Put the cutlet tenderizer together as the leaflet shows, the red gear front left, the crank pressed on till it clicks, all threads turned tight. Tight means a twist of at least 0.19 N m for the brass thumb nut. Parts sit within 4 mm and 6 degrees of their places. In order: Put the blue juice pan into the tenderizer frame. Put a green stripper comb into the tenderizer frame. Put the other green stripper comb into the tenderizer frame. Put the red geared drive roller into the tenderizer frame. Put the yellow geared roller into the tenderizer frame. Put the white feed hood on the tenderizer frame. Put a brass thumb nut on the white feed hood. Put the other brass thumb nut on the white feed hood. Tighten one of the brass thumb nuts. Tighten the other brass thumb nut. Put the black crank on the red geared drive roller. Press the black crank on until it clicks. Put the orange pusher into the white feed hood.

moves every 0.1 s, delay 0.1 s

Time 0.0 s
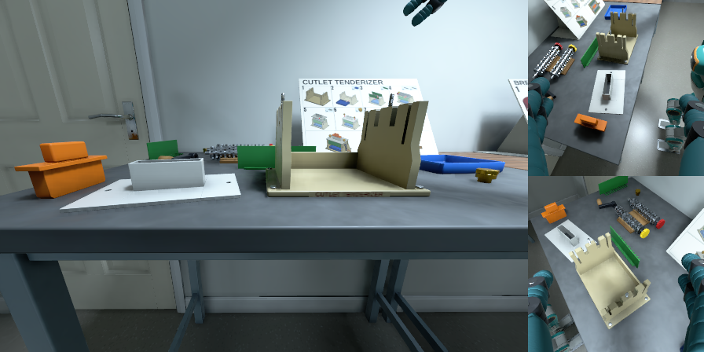C515 R556452318432560541552500586126t500425646i512574647m488574647e633474264 L423447285579554530528512405126t500575645i512426647m488426647e364479230 E496515

hold
R500496499 L500496499e501500504
R500487498501500500500e501486495 L500488498501500500500e503496509
R500477498e502475491 L500479497e505489512
R500472498501500500500e501469491 L501473497501500500500e506482511
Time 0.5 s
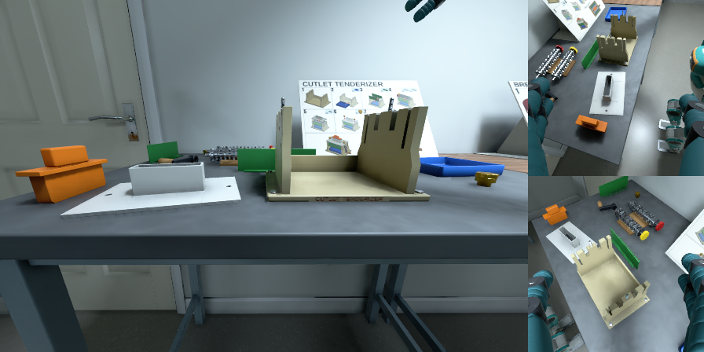C515 R556451317432560542552499586126t500425646i512574647m488574647e634475263 L423446284579554530528513405126t500575645i512426647m488426647e365481232 E496515

R500471498501500500500e500469492 L501471498501500500500e506478509
R500474499e500472492 L500474500e506478506
R500479500e499476491 L500479500e506481503
R500486501e499479490 L500485502499500500500e507484501
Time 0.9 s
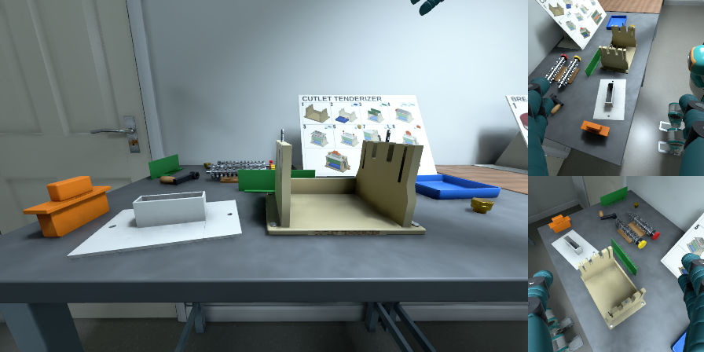C515 R556451315432559543552498586126t500425646i512574647m488574647e634473258 L423446282579553531528514405126t500575645i512426647m488426647e367484234 E496515

R500493503499500500500e499483489 L500492504e508489499
R500503505498500500500e499493494 L500502505498500500500e506497500
R500506504498500500500 Le503501501
L499503502
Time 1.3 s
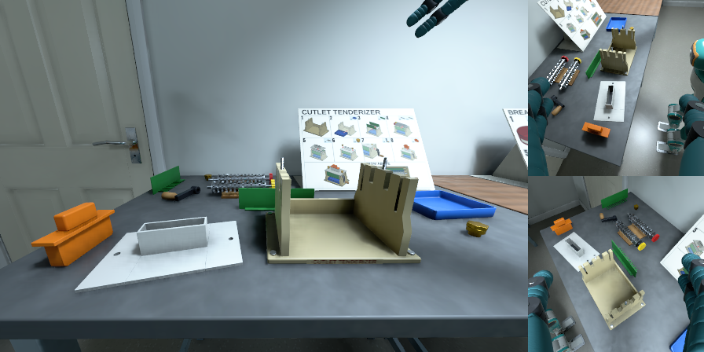C515 R556459315432560541551500586126t500425646i512574647m488574647e633476254 L423454283579554530528512405126t500575645i512426647m488426647e370489233 E496515

hold
L500498499
hold
R499498499500500501500
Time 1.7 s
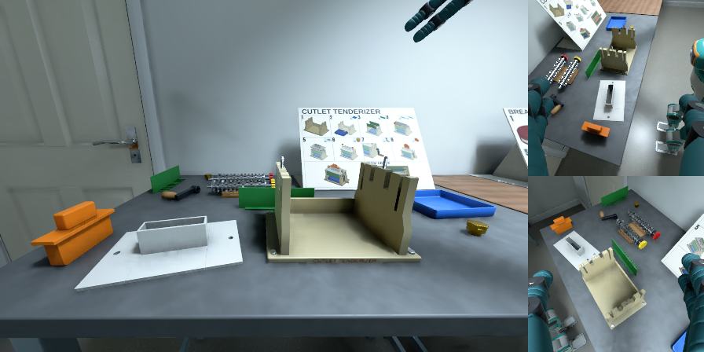C515 R556459315432560541551500586126t500425646i512574647m488574647e633476254 L423453283579554530528512405126t500575645i512426647m488426647e371490234 E496515

R497497498498501503500
R494496496496501506500
R490495494494501509500e501501499
R488493492492501511500e502500498
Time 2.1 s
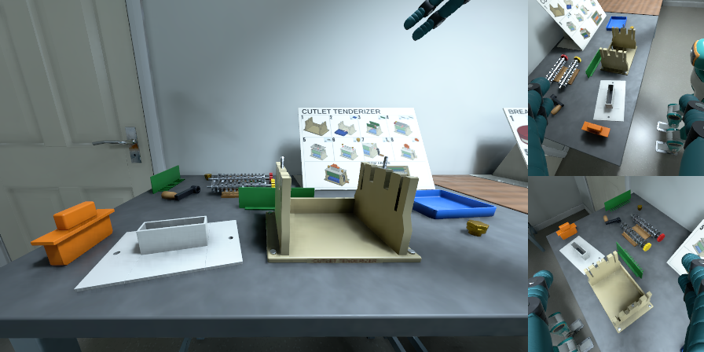C515 R554457314428558539552507585126t500425646i512574647m488574647e633477254 L423453283579554530528512405126t500575645i512426647m488426647e371489234 E496515

R486491490489501514500e501501498
R484488489486502517500e501503498
R483485488483502520500e501504497
R482483486480502522500e501506498
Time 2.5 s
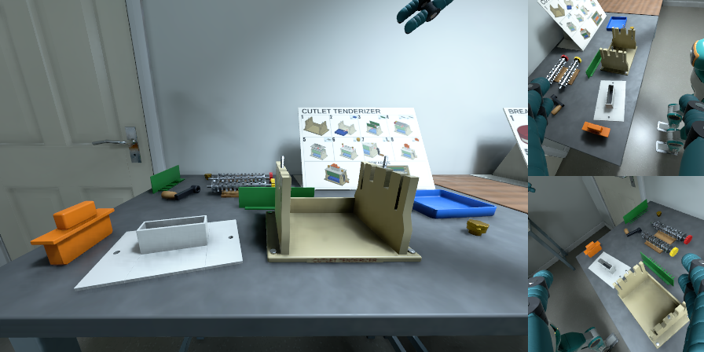C515 R547453310418547532550533580126t500425646i512574647m488574647e634477253 L423453283579554530528512405126t500575645i512426647m488426647e371489234 E496515

R483478485477501524500e502505497
R485477485473501526500e502506496
R487472485470501527500e502506496
R490469485466499528500e501507496
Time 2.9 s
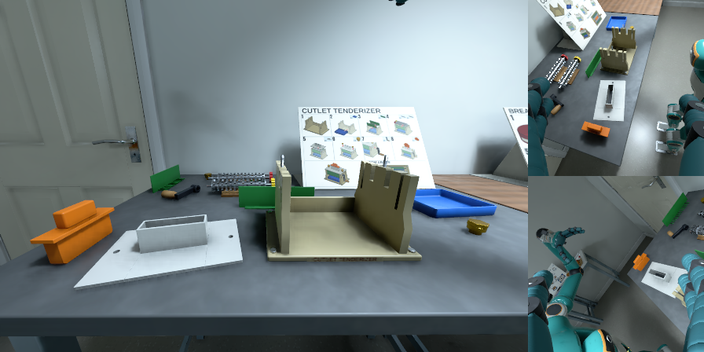C515 R540442303405523521531575559126t500425646i512574647m488574647e635479252 L423453283579554530528512405126t500575645i512426647m488426647e371489234 E496515

R494469489462498529500e501508496
R498466492459497530500e502507495
R502467497455495531500e502508495
R508466501453494531500e502508495
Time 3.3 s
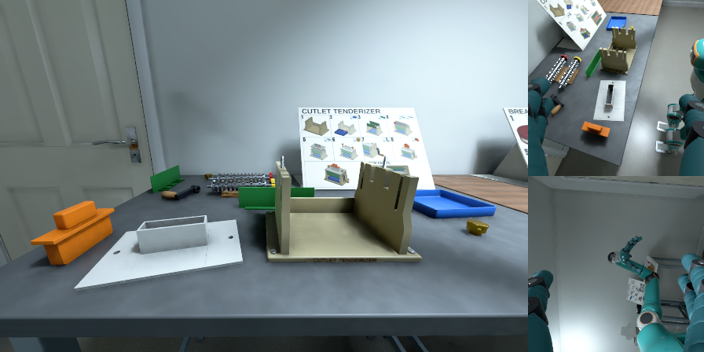C515 R538428299401490513491599505126t500425646i512574647m488574647e635481250 L423453283579554530528512405126t500575645i512426647m488426647e371489234 E496515

R513467506451492531500e502508494
R517473513449490532500
R520477519448488533500
R523484525447487534500
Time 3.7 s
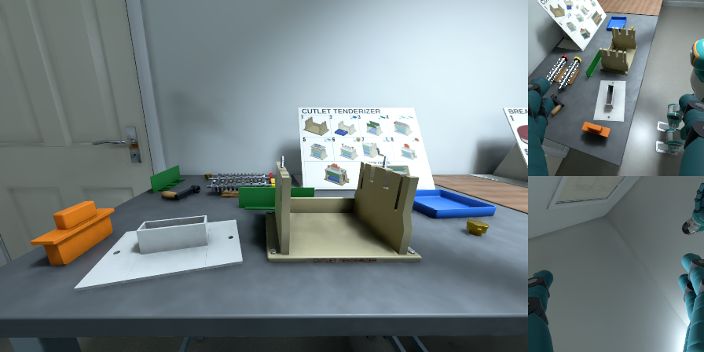C515 R544414302412457521454562437126t500425646i512574647m488574647e636484247 L423453283579554530528512405126t500575645i512426647m488426647e371489234 E496515

R524490529447486535500
R524497534447485536500
R524505537447485536500
R521514538447486537500
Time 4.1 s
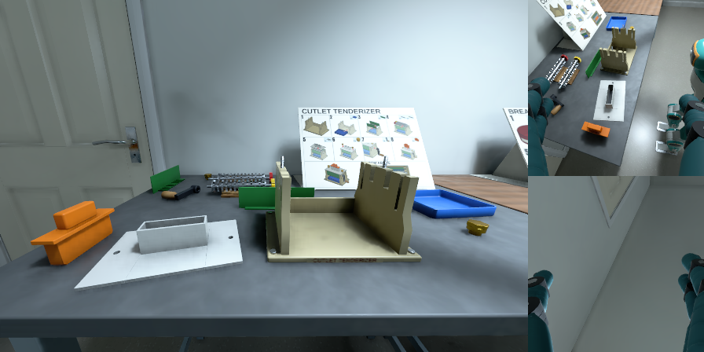C515 R555410316432443546463472411126t500425646i512574647m488574647e637487245 L423453283579554530528512405126t500575645i512426647m488426647e371489234 E496515

R517522538448487537500e498504503
R514531536450489537500e499502502
R511539532451491535500e499501502
R507546527451493534500e499501502
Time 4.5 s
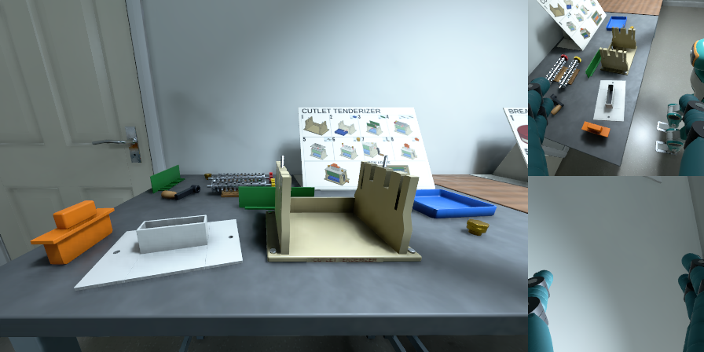C515 R562421333449458575511410457126t500425646i512574647m488574647e636488246 L423453283579554530528512405126t500575645i512426647m488426647e371489234 E496515

R504551521452495532500e499500502
R501555514454498529500e499499502
R500558507455500526500e500499501
R499556500457502523500e500498501
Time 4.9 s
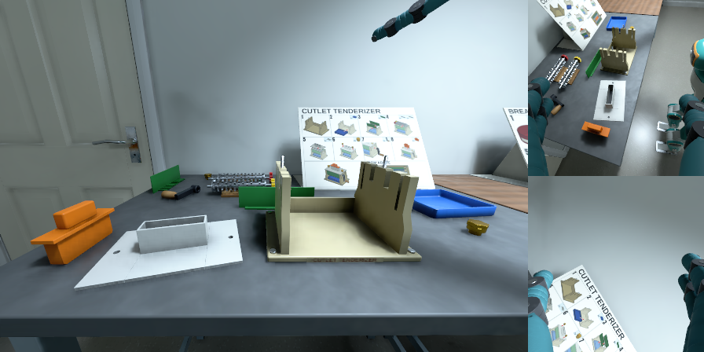C515 R564445342455495589555420523126t500425646i512574647m488574647e636489247 L423453283579554530528512405126t500575645i512426647m488426647e371489234 E496515

R499553494460504519500e500497501
R499549489463505516500e500496501
R499545486467505513500
R500539485471505510500
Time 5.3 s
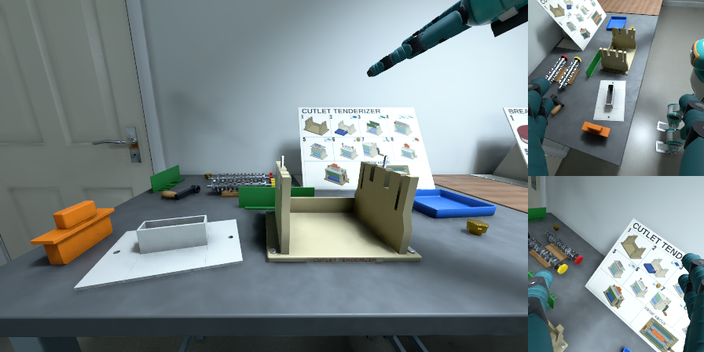C515 R563469339456534583575462555126t500425646i512574647m488574647e636489247 L423453283579554530528512405126t500575645i512426647m488426647e371489234 E496515

R500533484474505507500
R501527484478505505500
R501521486482504504500
R501516488486503503500
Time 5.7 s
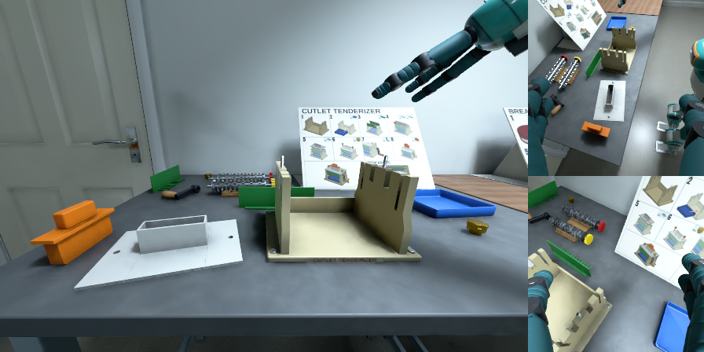C515 R564483332457557570582491557126t500425646i512574647m488574647e636487246 L423453283579554530528512405126t500575645i512426647m488426647e371489234 E496515

R501510491491502501500
R500506495495501500500e499501501
R500503498e499503501
R500501500499500500500
